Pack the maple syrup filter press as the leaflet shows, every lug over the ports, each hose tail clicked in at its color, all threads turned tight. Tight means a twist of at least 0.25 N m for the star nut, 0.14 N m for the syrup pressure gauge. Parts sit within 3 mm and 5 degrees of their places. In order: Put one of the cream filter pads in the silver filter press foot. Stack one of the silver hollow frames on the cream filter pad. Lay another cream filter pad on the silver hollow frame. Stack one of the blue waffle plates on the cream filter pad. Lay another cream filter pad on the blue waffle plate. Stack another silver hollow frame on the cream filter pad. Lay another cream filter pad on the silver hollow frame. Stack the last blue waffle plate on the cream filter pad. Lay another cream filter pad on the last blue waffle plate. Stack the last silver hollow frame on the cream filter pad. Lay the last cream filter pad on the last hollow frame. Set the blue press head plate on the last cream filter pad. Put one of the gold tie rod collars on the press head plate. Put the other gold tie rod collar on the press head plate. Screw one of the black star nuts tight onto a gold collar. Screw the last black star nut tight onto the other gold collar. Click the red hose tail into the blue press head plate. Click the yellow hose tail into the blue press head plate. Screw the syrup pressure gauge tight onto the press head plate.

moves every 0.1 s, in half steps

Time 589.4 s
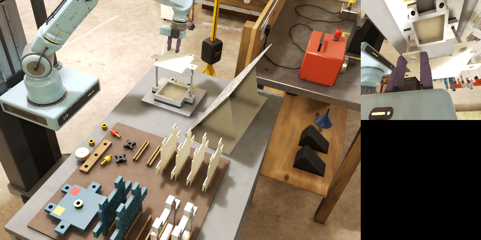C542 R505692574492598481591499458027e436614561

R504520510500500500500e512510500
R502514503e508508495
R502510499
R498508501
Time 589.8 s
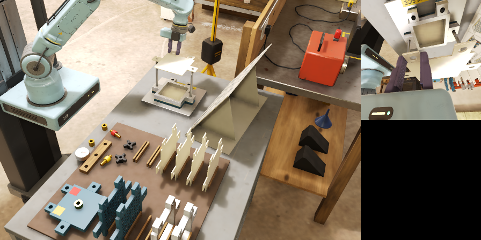C542 R506695575492598481591500458027e437616561

hold
R500502500
hold
hold
R500520500
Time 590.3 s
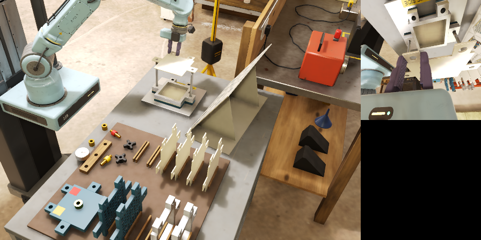C542 R506696575492598481591500458027e438616561

R500544500
R500564500
R500574500
R500580500
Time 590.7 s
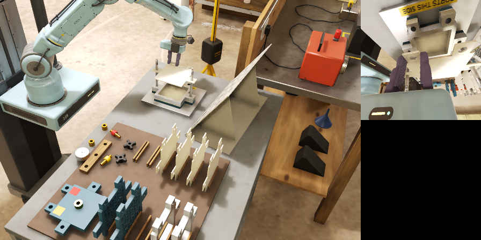C542 R506711575491598481591500458027e442620562

R500578500
R500568500
R500556500
R500540500
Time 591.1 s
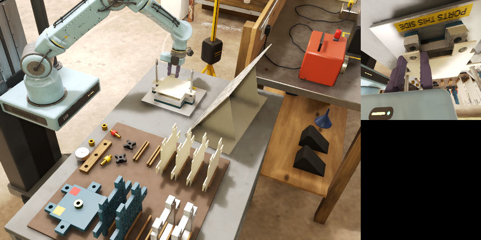C542 R506725575492598481591500458027e447626563

R498528501
R500516500
hold
hold
hold
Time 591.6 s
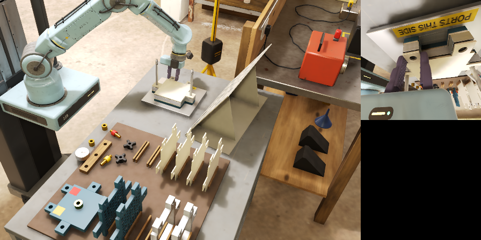C542 R506728575492598481591500458027e448628563

R500500500500500500515
hold
hold
hold
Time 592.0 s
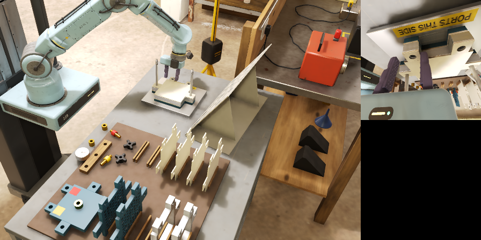C542 R506728575492598481591500458042e448628563

R503486501e499496494
R507462503e493486493
R508436490502502499500e480472487
R509416469502504496500e470460474
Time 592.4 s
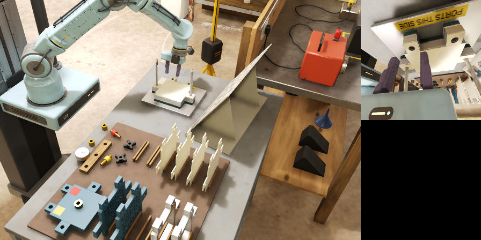C542 R507720575492598481591499458042e446625562

R505408443505506492500
R498414426506510491500
R492422415507512489500
R487428407508514486500
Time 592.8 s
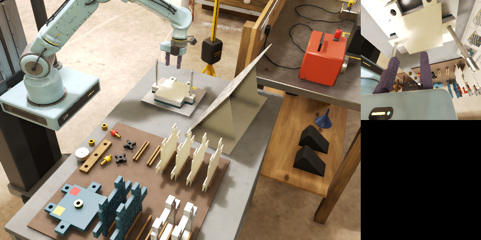C542 R507701559498599486587495452042e436614552

R476436404511514484500
R470446403513516483500
R461456399512518481500
R455466401511520479500
